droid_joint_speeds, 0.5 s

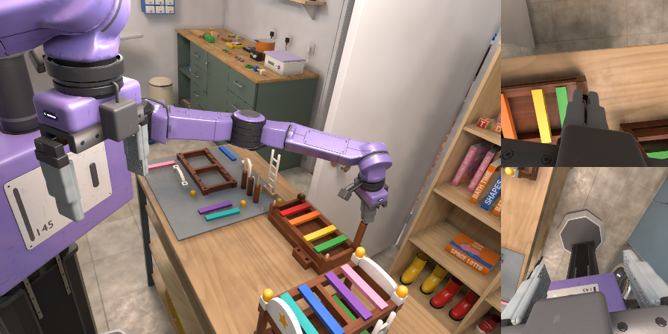R joints 153 31 74 97 98 130 -162, 348 -90 544, 0 0 -100, 0 -100 0, 94. L joints 83 42 99 37 48 92 -172, 672 515 185, 19 15 -97, 65 -76 0, 7. Torso joints 805. Base. Camera 624 -317 793, -32 78 -54, 90 43 10

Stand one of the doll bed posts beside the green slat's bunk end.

[0.00, 0.00, 0.00, 0.00, 0.00, 0.00, 0.00, 0.00, -0.02, -0.01, 0.00, -0.01, 0.01, -0.02, 0.00, 1.00, 0.000, 0.000, 0.000, 0.000]
